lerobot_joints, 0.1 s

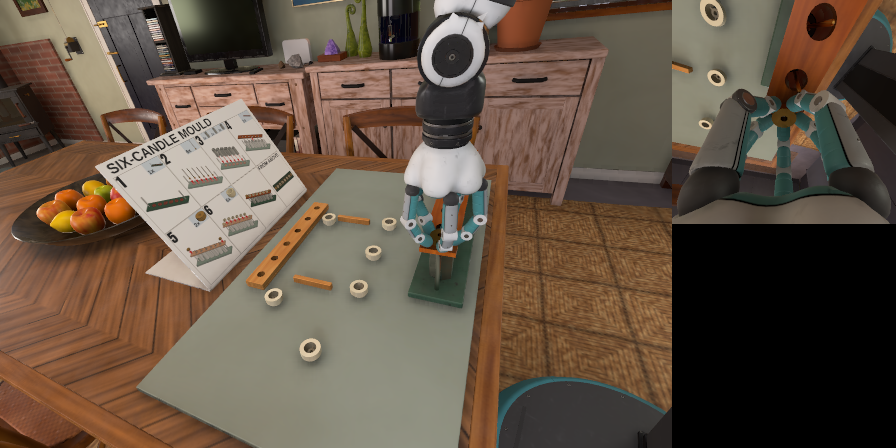R joints -19 24 135 1 22 -138, 404 121 141, 0 0 -100, -92 40 0, 24, tips 0 -20 146, 18 -6 146, 12 16 146, -12 16 146, -19 -6 146. Torso joints 756. Base. Camera 275 525 455, 52 -64 -56, -82 -56 -12
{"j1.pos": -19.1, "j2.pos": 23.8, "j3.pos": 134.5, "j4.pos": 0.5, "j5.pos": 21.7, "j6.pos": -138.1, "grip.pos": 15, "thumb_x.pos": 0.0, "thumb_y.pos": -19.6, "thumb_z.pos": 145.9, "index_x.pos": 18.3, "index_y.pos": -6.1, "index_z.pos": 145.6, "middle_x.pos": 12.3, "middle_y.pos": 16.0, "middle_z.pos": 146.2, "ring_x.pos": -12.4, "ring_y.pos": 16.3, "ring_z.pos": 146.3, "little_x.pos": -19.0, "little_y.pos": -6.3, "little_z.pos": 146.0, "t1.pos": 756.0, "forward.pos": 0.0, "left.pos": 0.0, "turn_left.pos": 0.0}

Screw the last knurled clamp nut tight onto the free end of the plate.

{"j1.pos": -19.1, "j2.pos": 23.7, "j3.pos": 134.5, "j4.pos": 0.5, "j5.pos": 21.9, "j6.pos": -132.9, "grip.pos": 6, "thumb_x.pos": 0.0, "thumb_y.pos": -8.3, "thumb_z.pos": 139.6, "index_x.pos": 3.6, "index_y.pos": -1.4, "index_z.pos": 137.4, "middle_x.pos": 1.9, "middle_y.pos": 2.5, "middle_z.pos": 136.9, "ring_x.pos": -1.8, "ring_y.pos": 2.7, "ring_z.pos": 137.0, "little_x.pos": -3.0, "little_y.pos": -1.6, "little_z.pos": 136.6, "t1.pos": 756.1, "forward.pos": -0.2, "left.pos": -0.2, "turn_left.pos": 0.0}
